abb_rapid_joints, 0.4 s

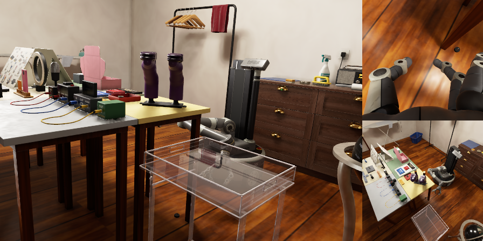R joints 16 80 85 123 -147 85 147, 507 411 232, 51 35 -79, 56 -83 0, 53, tips 0 -39 175, 30 123 158, 0 38 178, -30 125 157. Torso joints 64. Base. Camera 1717 1570 1017, -59 -77 -23, -80 59 6
MoveAbsJ [16.2,80.5,85.0,123.4,-147.3,85.1,147.0], vmax, fine, tool0;
g_MoveTo 53.5;
Set_thumb [0.0,-39.1,175.2];
Set_index [30.3,123.4,158.2];
Set_middle [0.0,37.7,177.8];
Set_ring [-30.3,124.8,156.8];
Set_torso [64.3];
Set_base [0.0,0.0,0.0];

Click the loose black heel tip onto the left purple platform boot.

MoveAbsJ [32.0,86.6,81.0,122.7,-143.9,65.2,132.1], vmax, fine, tool0;
g_MoveTo 53.8;
Set_thumb [0.0,-39.2,175.2];
Set_index [30.3,125.5,156.2];
Set_middle [0.0,38.1,177.7];
Set_ring [-30.3,124.9,157.3];
